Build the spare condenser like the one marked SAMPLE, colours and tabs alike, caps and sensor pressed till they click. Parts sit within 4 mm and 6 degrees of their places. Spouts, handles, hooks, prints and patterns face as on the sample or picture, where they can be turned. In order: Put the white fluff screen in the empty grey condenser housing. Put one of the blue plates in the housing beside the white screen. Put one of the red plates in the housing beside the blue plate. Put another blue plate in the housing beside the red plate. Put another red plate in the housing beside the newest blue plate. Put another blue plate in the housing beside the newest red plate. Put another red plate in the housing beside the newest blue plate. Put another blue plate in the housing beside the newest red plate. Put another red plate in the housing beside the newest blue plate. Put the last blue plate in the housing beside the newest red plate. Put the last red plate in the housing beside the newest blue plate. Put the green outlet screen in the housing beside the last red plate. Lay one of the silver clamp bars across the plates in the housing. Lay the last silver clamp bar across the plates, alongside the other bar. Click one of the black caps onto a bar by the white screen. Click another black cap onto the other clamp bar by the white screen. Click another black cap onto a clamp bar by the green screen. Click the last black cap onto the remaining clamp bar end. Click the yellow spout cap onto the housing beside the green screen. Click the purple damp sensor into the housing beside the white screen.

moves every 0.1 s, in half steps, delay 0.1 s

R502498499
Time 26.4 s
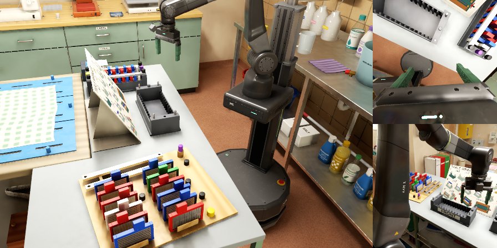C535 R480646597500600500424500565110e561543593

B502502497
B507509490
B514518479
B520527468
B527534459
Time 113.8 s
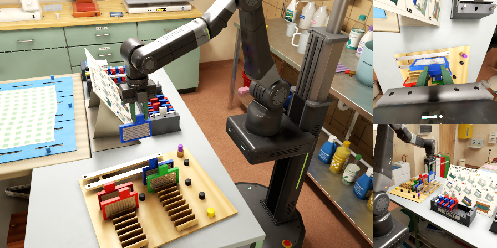C535 R463649475500600499591500541029e543549500

R523500626500506500500
R520498627500506500500
R518498628502506501500
R514498627502506501500
R509498628
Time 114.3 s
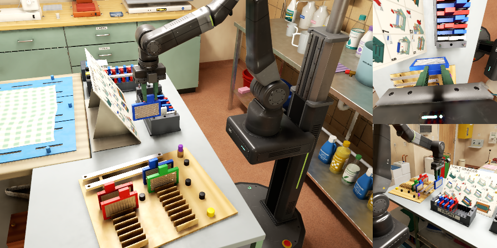C535 R468649512500600499593501536029e549544513

R507498629502504501500
R507498629502504501500
R506498627502504501500
R505498622
R504498613
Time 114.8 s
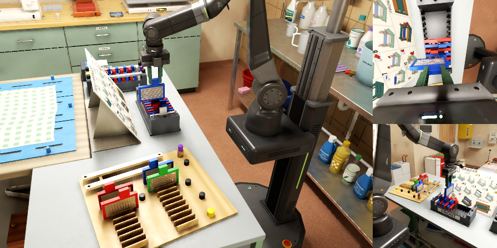C535 R470649543499600499594501533029e548544523

R503498592
R501498566503502499500
R502498539
R501498517500500500500
R501498504
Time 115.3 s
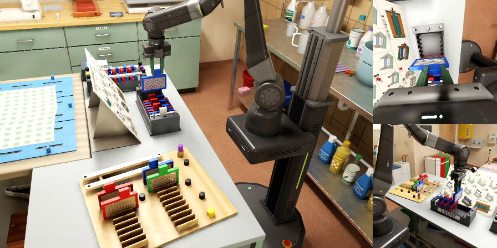C535 R470649559500600500595500532029e546545529

hold
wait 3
R503498497
R502498494
R501498496
hold
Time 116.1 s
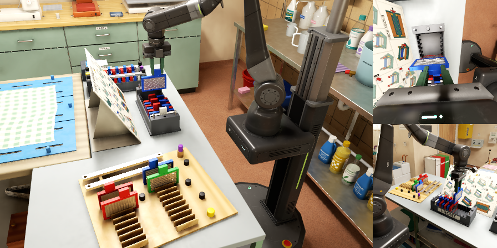C535 R470649559500600500595500532029e546546529

hold
R503506499
R503516499
R503538499
R503558499
R503570499
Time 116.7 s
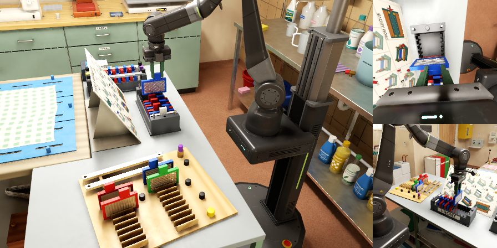C535 R470659559500600500595500532029e542547529

R503572499
R503566499
R502556501
R503542499
R503528499
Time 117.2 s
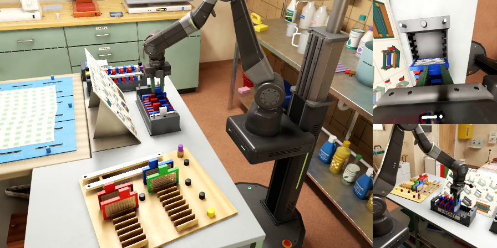C535 R470674559500600500595500532029e532552531

R503514499
R503504499
R503500499
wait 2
R503500499500500500513
hold
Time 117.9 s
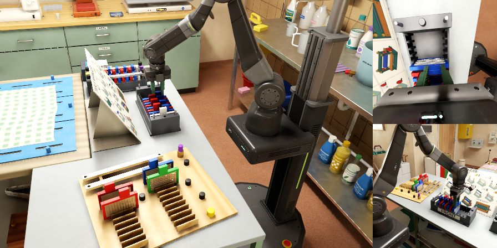C535 R470676559500600500595500532029e531553531

hold
hold
R502490501
R502474501
R500462494
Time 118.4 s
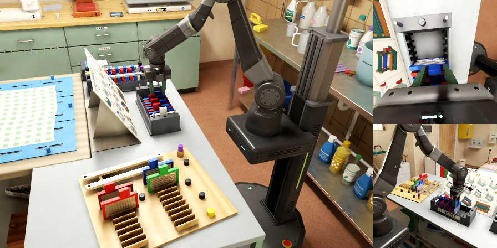C535 R470675559500600500595500532042e532552531

R499456483
R495464460
R489480433
R484494404500498500500
R479498381
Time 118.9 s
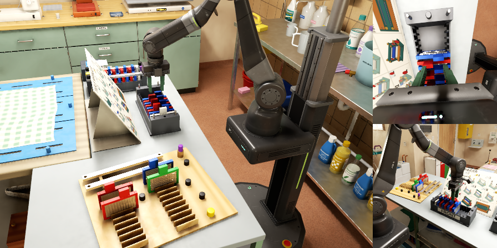C535 R468667548500600500595500533042e536549524

R477498370500498500500
R478498366500496500500
R476500365
R475500367497496501500
R475498367497494501500
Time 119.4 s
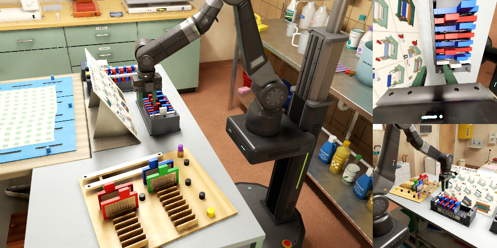C535 R461667513500600501594500535042e534551510

R478498366498494499500
R476500365500494500500
R475500367499494502500
R475498367497494501500
R477498370
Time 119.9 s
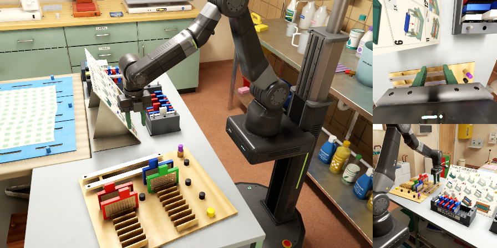C535 R455667477500600501592500540042e529558494

R477500370498496499500
R477500368500496500500
R475500367499496502500
R475500369
R478502378497498501500
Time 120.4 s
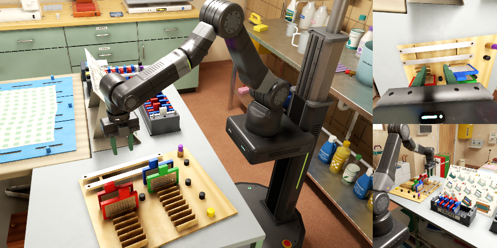C535 R447667437500600501590500544042e523570475

R480506390498498499500
R485508415
R490510444
R495508471
R497504490
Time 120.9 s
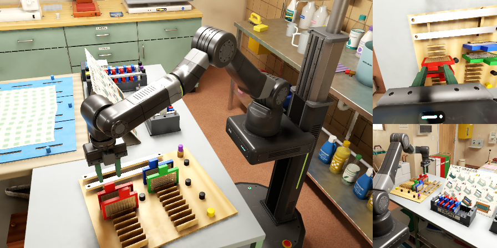C535 R443669417500600500590500544042e519583463

R500500500
R501498503
hold
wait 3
R500498506
hold
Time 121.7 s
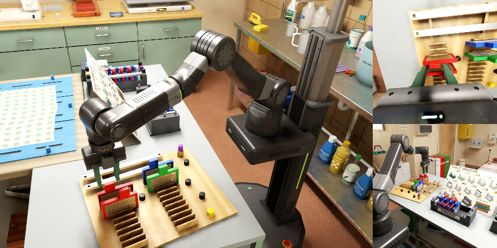C535 R443670417500600500590500544042e519583463

hold
hold
R501504503
R501514503
R501526503
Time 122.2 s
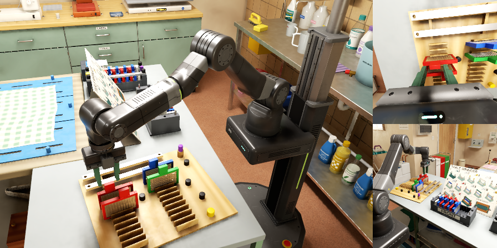C535 R443671417500600500590500544042e518584463

R501530503
R503522503
R503512503500500500460
R501504503500498500460
R501500503500498500460
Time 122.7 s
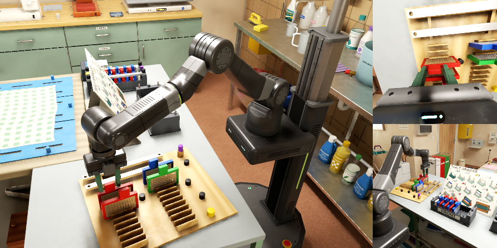C535 R443677417500600500589500545042e517585462

hold
R501498503499500502460
hold
R501496503
R501486503
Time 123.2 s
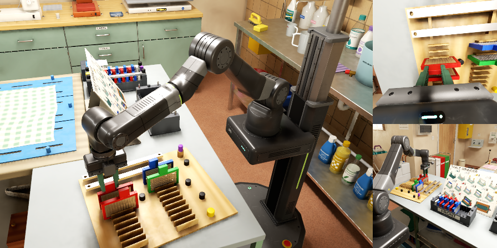C535 R443677417500600500589500545029e518585462

R501468503
R501436504
R501406509
R506390527
R507390549
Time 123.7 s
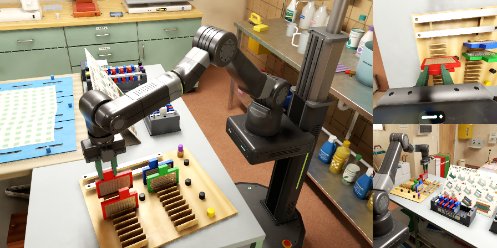C535 R443656420499600500589501545029e521578466

R511398580501502498500
R513410604
R516434622500502500500
R517456630500504500500
R518478633
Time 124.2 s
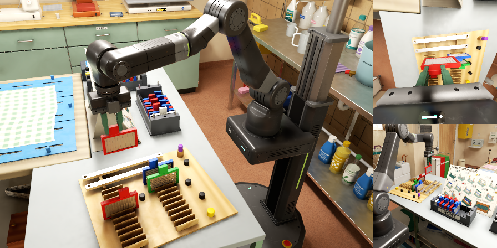C535 R447638450500600499590501543029e530561484

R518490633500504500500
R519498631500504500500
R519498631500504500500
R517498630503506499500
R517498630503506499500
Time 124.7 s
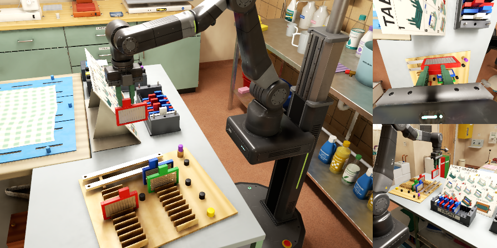C535 R451637485500600500592500539029e538551502

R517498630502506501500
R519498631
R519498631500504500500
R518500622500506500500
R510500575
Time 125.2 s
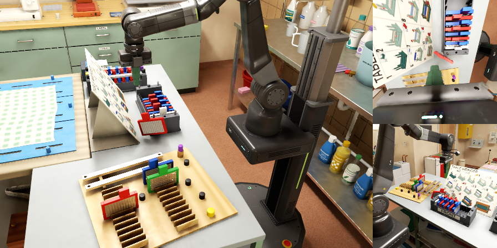C535 R456637519499600499594501535000e543547515

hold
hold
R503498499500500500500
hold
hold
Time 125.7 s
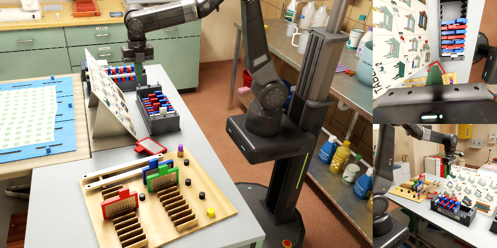C535 R456637520500600499594501535000e543547516

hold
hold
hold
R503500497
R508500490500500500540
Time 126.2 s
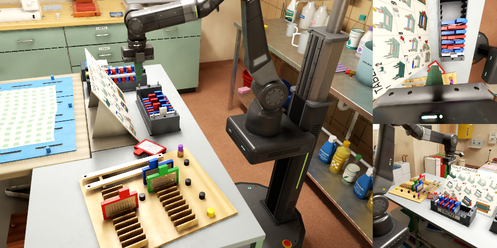C535 R456637520500600499594501535000e543547516

R518498472500500500540
R531498453500500500540
R545498431500502500540
R553498412500502500540
R558502404502502501500
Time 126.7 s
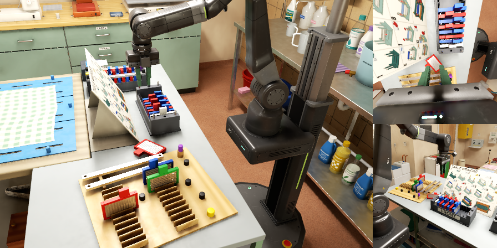C535 R466637502500600500594501534041e550544512

R560508404
R552514414
R542520432498502499500
R528522455
R518518472
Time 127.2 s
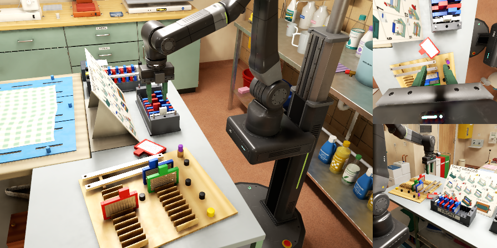C535 R476642485499600500595500532041e557543508

R510512489
R503504497
hold
R502500501
hold
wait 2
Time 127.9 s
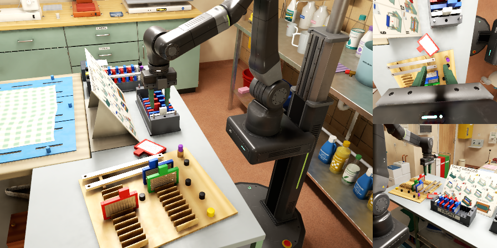C535 R477644483500600500595500532041e557543507

hold
hold
R501500498
hold
hold
R502498501
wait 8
R502498501500496500500
R500498500498490499500
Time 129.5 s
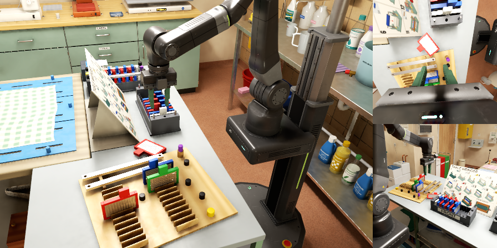C535 R477644482500600500594500533041e556543507

R496500499494474498500
R492500497491456497500
R487498496487438494500
R484498492483426488500
R478500490480420483500
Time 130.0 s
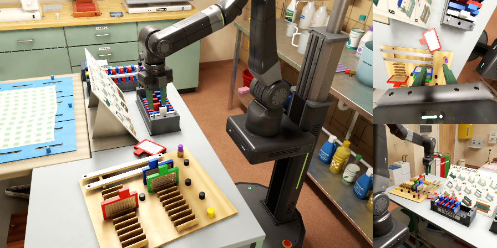C535 R474643481510599490565501576041e551545506

R473500491480418478500
R471500492484418473500
R470506494487418470500
R470524496492418468500
R468542500496418467500
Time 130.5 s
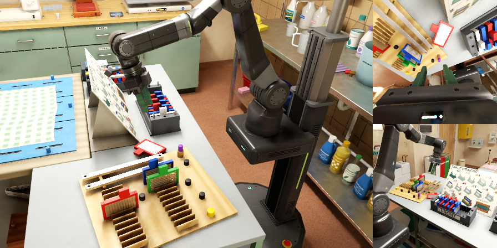C535 R466646479539592495502504600041e528557499

R470564502500418468500
R473582504503418472500
R479592506508420477500
R480594508510424482500
R485594508508438488500
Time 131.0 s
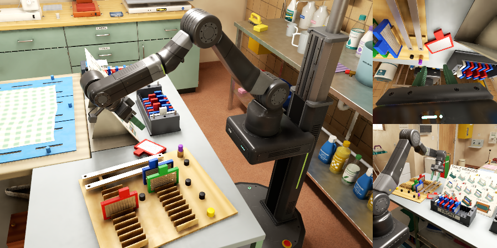C535 R459667480551579535435508576041e509579483

R489590507504454493500
R496578505503474499500
R499562504502488501500
R499540502
R502520501
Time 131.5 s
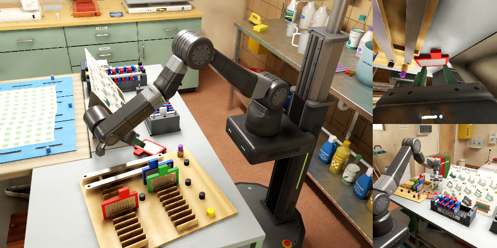C535 R457687481544576548420509559041e504590476

R502504501
hold
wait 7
R501500503
R501504503502500501500
R501514503503500503500
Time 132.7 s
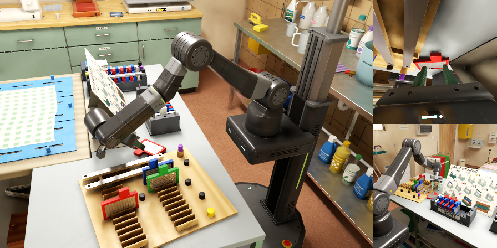C535 R457688481543576548420508559041e504590476

R501526503503500503500
R501532503
R501532503502500501500
R502522501
R502512501
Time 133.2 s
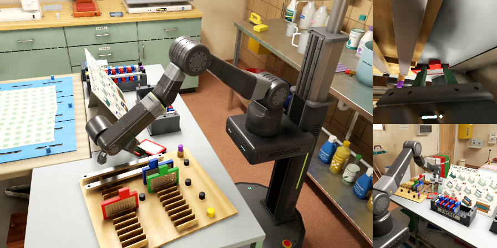C535 R457695481542575550420506559041e502594474

hold
hold
R502498501499500502460
hold
hold
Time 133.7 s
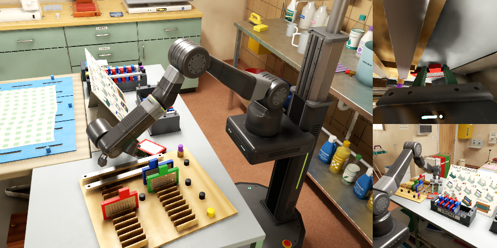C535 R457696481542576550420505559041e502594474

hold
hold
hold
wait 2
R501484503
R501466503
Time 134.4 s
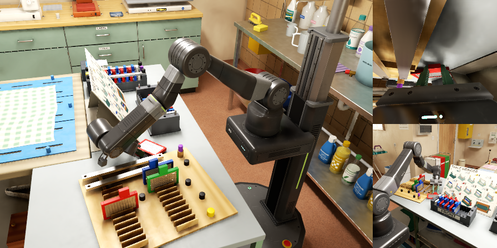C535 R457695481542576550420505559029e502594474

R501434503
R501406503
R501392509495498503500
R500390519489496507500
R500392538478492514500
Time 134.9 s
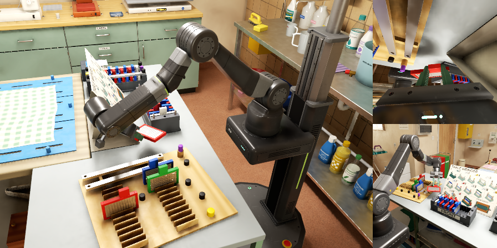C535 R457671483539579547419505558029e510579480

R500398557470488521500
R499412578462482525500
R499430590457476526500
R500456599456468523500
R502478600455464521500
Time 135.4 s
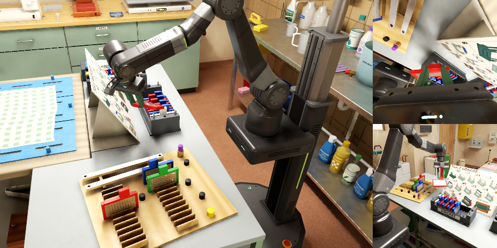C535 R456651504513597520408505539029e531554503

R503492598454460518500
R503496598451458513500
R506496599451458509500
R508494600449458506500
R511494599451460502500
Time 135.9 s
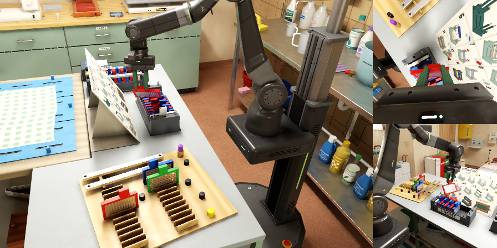C535 R457650530502597476400503501029e536550524

R511494597450462498500
R513494593449468493500
R514494589450472491500
R512494576455478491500
R511496561461486491500
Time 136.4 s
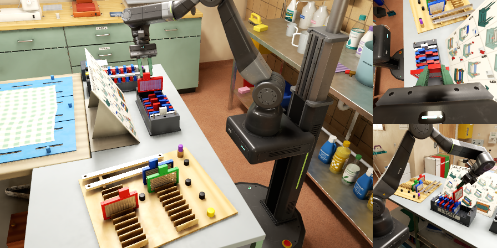C535 R460648555519576438404501472029e521562547

R510498539471492492500
R507498522480494495500
R504498508
hold
R503498499501500498500
